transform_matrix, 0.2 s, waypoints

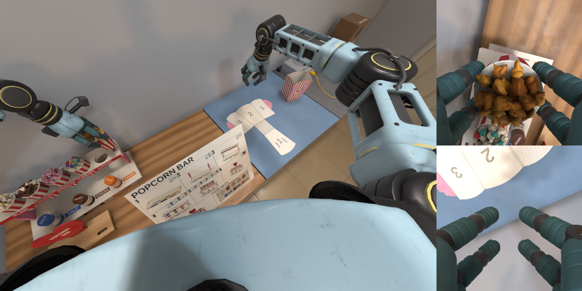R 648 -289 240, 26 -1 -97, 11 99 2, 17, tips 19 -17 131, 19 17 131, -19 17 131, -19 -17 131. L 480 347 242, 11 -13 -98, -78 -63 -1, 41, tips 19 28 131, 19 -30 131, -19 -30 131, -19 29 131. Base. Head -13 62. Camera 117 -14 682, 46 -11 -88, -22 -97 0
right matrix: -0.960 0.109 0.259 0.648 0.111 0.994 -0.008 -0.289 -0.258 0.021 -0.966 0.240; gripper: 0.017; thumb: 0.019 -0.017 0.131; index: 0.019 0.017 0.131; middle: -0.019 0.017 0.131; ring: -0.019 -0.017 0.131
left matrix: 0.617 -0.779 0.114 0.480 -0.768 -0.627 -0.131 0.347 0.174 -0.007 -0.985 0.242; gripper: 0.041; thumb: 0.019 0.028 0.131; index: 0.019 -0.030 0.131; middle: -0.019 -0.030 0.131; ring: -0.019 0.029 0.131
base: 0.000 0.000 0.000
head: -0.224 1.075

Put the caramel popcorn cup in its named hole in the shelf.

right matrix: -0.960 0.109 0.259 0.648 0.111 0.994 -0.007 -0.289 -0.258 0.022 -0.966 0.240; thumb: 0.019 -0.017 0.132
left matrix: 0.623 -0.775 0.108 0.456 -0.762 -0.633 -0.137 0.400 0.174 0.003 -0.985 0.221; gripper: 0.027; thumb: 0.019 0.020 0.129; index: 0.019 -0.017 0.128; middle: -0.019 -0.016 0.128; ring: -0.019 0.017 0.129
